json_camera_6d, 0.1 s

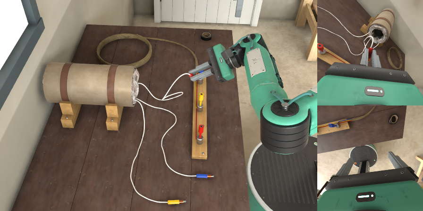R 296 -378 1353, 2 70 71, 9 -71 70, 110. L 115 -99 1174, -85 35 40, -24 -92 30, 11. Base. Camera 968, -1 -70 -72
{"right": {"position": [0.296, -0.378, 1.353], "rotation": [-0.996, -0.049, 0.076, 0.088, -0.713, 0.695], "gripper": 0.110}, "left": {"position": [0.115, -0.099, 1.174], "rotation": [-0.474, -0.152, -0.867, -0.245, -0.924, 0.295], "gripper": 0.011}, "base": [0.000, 0.000, 0.000]}

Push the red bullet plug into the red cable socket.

{"right": {"position": [0.295, -0.379, 1.352], "rotation": [-0.996, -0.049, 0.076, 0.088, -0.713, 0.695], "gripper": 0.110}, "left": {"position": [0.116, -0.081, 1.153], "rotation": [-0.441, -0.262, -0.859, -0.112, -0.933, 0.342], "gripper": 0.000}, "base": [0.000, 0.000, 0.000]}
